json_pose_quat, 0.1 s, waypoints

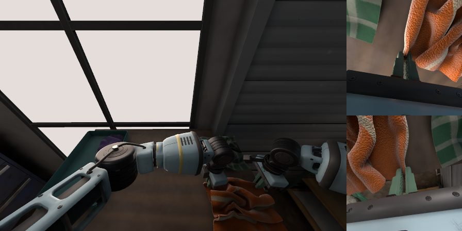R 398 -359 20, -7 2 -100, 99 -9 -7, 7. L 402 -153 20, -7 -1 -100, -98 -17 7, 5. Base. Head 0 38. Camera 189 0 551, 79 0 -62, 0 -100 0
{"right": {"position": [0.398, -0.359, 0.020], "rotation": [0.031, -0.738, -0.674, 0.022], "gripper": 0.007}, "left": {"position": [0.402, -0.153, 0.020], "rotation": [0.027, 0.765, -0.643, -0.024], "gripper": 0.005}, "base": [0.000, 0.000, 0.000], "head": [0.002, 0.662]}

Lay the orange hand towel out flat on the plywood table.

{"right": {"position": [0.398, -0.359, 0.042], "rotation": [0.031, -0.740, -0.672, 0.020]}, "left": {"position": [0.402, -0.153, 0.042], "rotation": [0.023, 0.764, -0.645, -0.024], "gripper": 0.004}, "head": [0.015, 0.663]}
